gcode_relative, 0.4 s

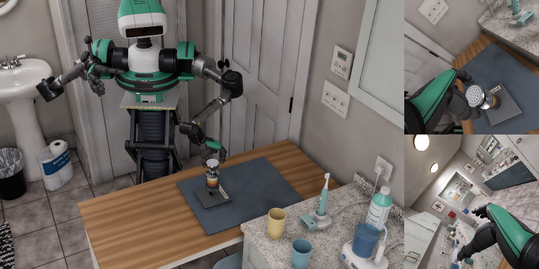R 527 -22 625, 43 90 0, 90 -43 -3, 96, tips 15 -12 123, 21 106 124, 4 106 125, -13 107 122, -28 104 102. L 473 351 208, -2 -2 -100, 48 -88 1, 66, tips 15 -6 124, 24 -87 126, 6 -87 125, -10 -40 66, -22 -39 59. Base. Camera 1957 417 1390, -82 -6 -57, -7 100 -1

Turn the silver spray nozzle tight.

T2 G91 G1 X0.0 Y-0.4 Z-0.1 A0.5 B-0.2 C0.0 S58.1
T2 M100 (thumb) -0.1 -6.4 0.0
T2 M100 (index) 0.0 5.0 0.0
T2 M100 (middle) 0.0 5.3 0.0
